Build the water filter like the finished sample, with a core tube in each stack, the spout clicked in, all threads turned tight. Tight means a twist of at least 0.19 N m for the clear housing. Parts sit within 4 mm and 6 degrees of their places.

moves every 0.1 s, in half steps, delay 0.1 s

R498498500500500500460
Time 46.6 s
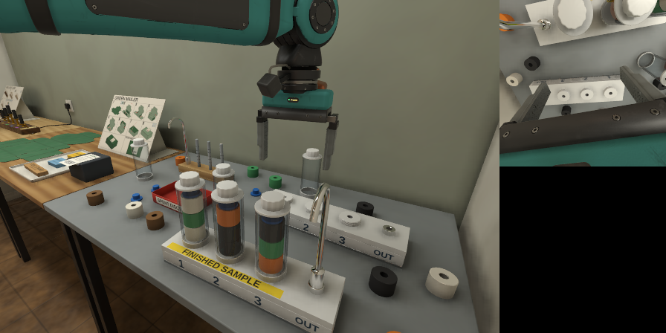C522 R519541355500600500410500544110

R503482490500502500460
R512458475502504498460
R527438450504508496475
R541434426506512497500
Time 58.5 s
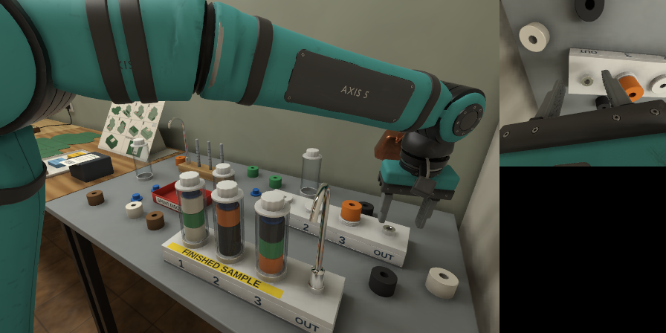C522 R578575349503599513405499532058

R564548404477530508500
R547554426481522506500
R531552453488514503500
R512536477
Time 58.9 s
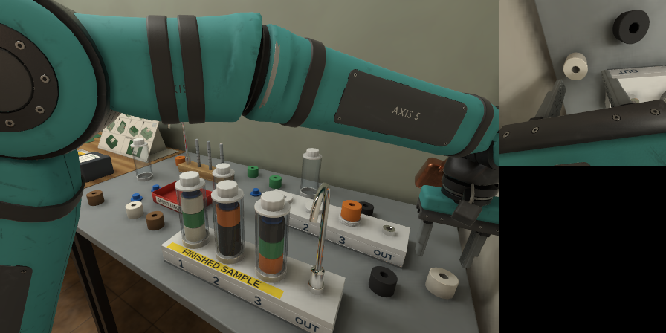C522 R587584335500600501411499545058

hold
hold
hold
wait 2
R498512500
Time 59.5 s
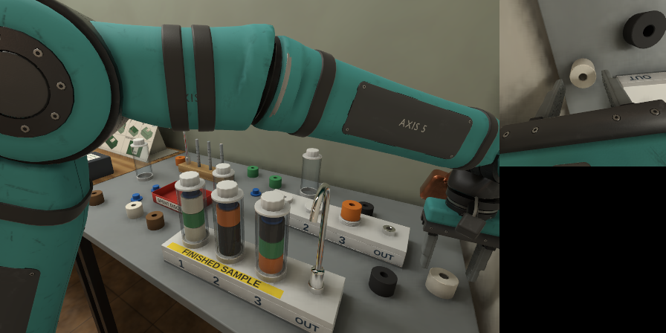C522 R588587334500600500411500546058

R498528500
R498536500
R498532500
R498520500
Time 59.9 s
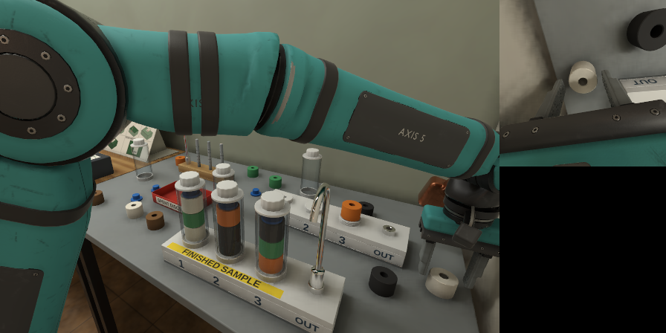C522 R588592334500600500411500546058

R498512500500500500460
R498504500500500500460
R498502500500500500460
R498502500500500500490
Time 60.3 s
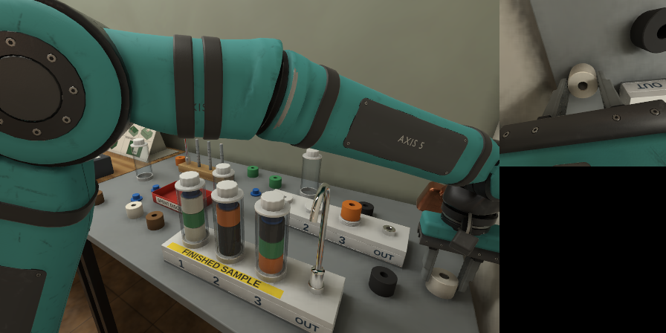C522 R588594334500600500411500546043

R498502500500500500490
R498502500500500500490
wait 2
R496496500
R492468503500498500500
R485436511500496500500
R467404529500488500500
R447398549500482500500
R429408569500474500500
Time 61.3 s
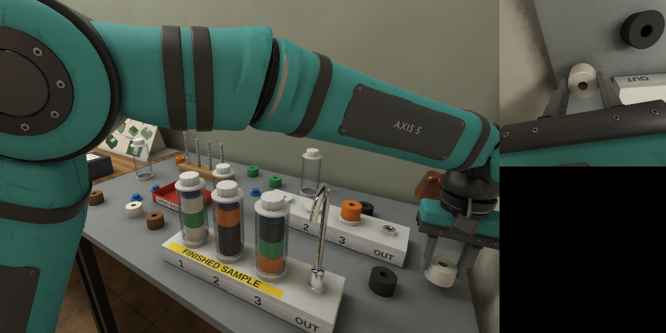C522 R585584337500600500410500543043

R418422580502470500500
R411440588502466500500
R407452591502466500500
R402462595500464500500
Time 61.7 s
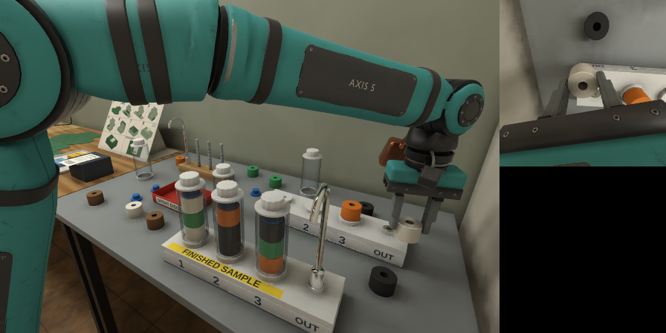C522 R571571351500600500403500525043

R400470595500464500500
R400476595500464502500
R400482597502464502500
R400490597502464502500
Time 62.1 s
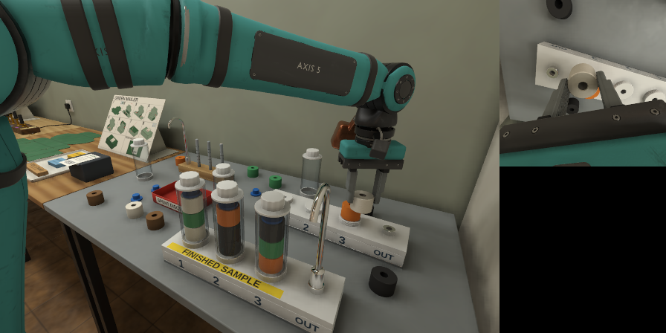C522 R555566368500600500400501504043

R400496599502462500500
R400502597502464500500
R402510597500464500500
R404524595500464500500
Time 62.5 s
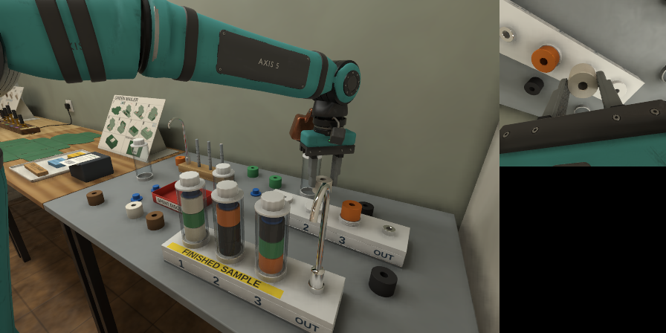C522 R538566385500600500402500482043

R409536590500466500500
R429550567502474502500
R456554542502484502500
R480540516
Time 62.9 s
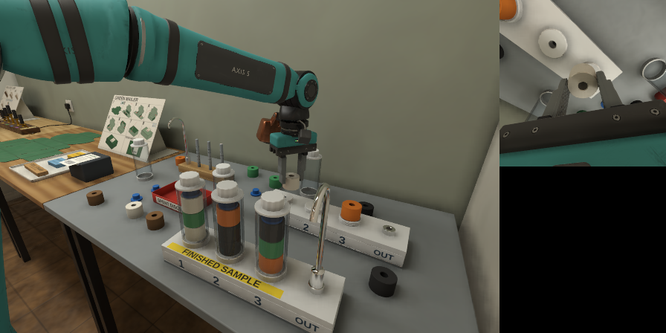C522 R524573399500600500407500463043

hold
R496502500
hold
hold
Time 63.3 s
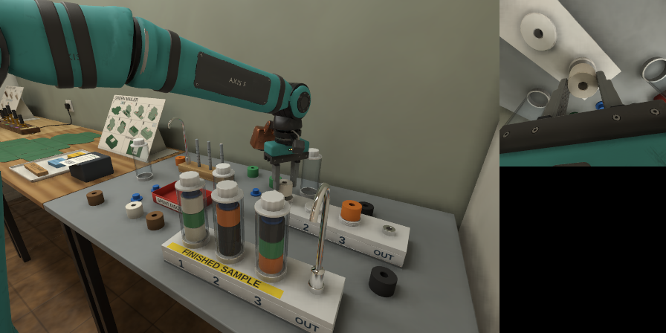C522 R522577401500600500408500462043

hold
R498508498
R498516498
R498518498
hold
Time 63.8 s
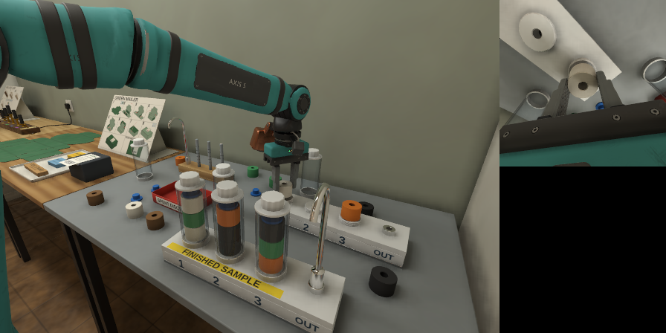C522 R522579401500600500408500462043

hold
hold
R498498500500500500515
hold
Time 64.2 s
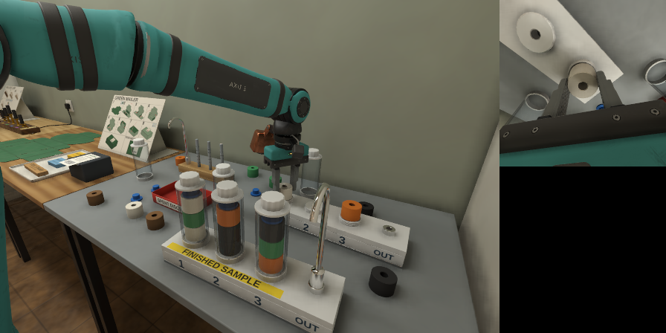C522 R522580401500600500408500462046

hold
hold
R498480500
R498450500
R489424509
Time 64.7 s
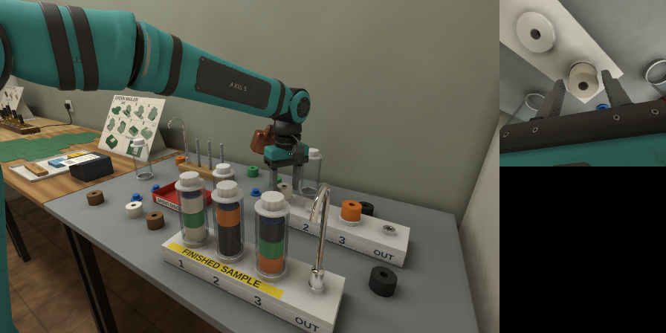C522 R522579401500600500408500462058

R474412524
R453422548500498498470
R437434570500496500500
R423448587500496500500
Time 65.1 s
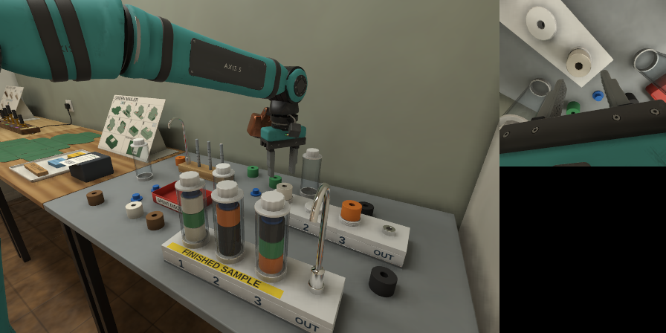C522 R518565406500600500408500461033

R416458596500496500500
R412464598500496500500
R412468598500496500500
R412472598500496500500
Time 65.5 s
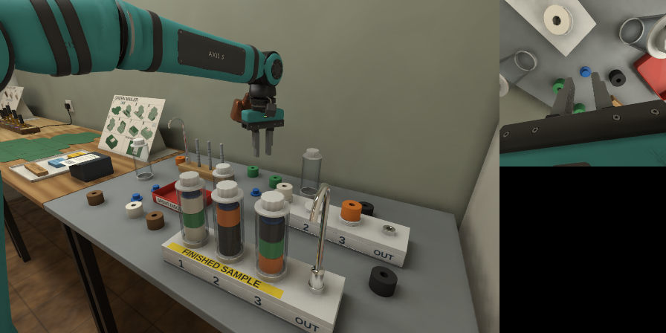C522 R504558422500600500409500459028

R412478600502496500500
R412482600502496500500
R412486600502496502500
R412492598500494502500
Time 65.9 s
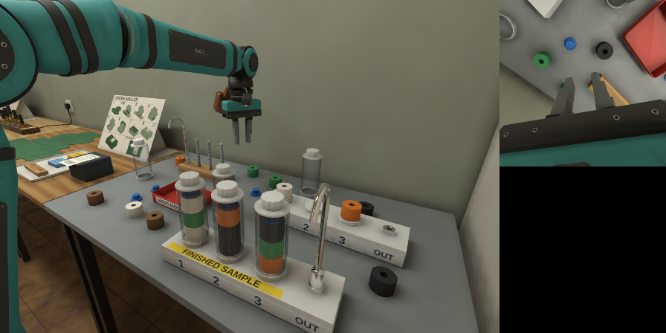C522 R489554440501600500410501457028

R414502598
R426514583502496500500
R446528559502498500500
R469532531
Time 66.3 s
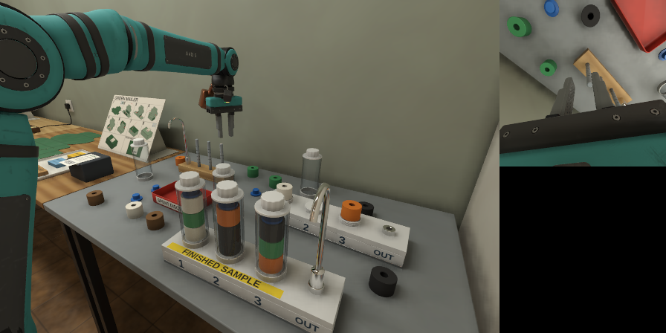C522 R475555456500600500411500454028

hold
hold
hold
hold
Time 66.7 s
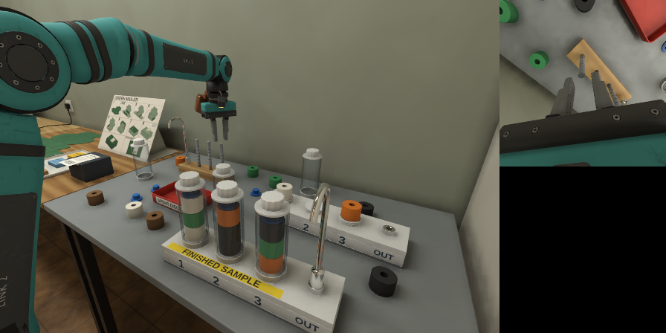C522 R472559459500600500411500454028

R500498500
hold
R502498500
hold
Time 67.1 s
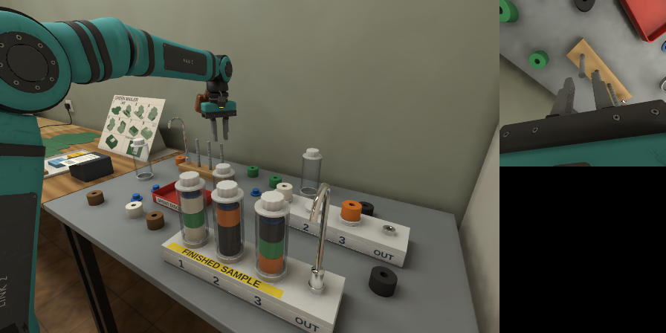C522 R472559459500600500411500454028

hold
hold
R500524498
R500548496
R500562496
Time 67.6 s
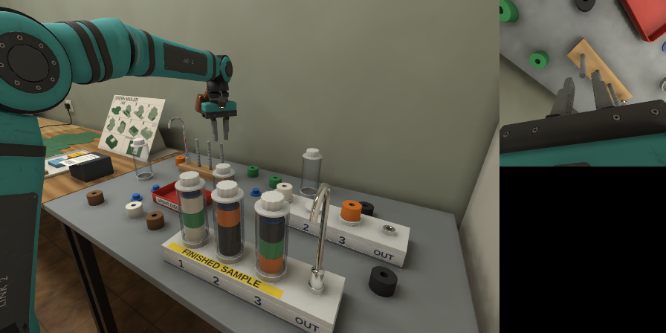C522 R473561459500600500411500454028

R500554496
R500534498
R500518498500500500472
R498506498
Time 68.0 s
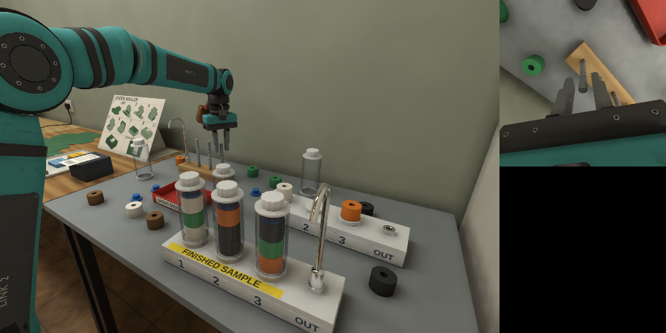C522 R473570459500600500411500454028

R498502498
hold
hold
hold
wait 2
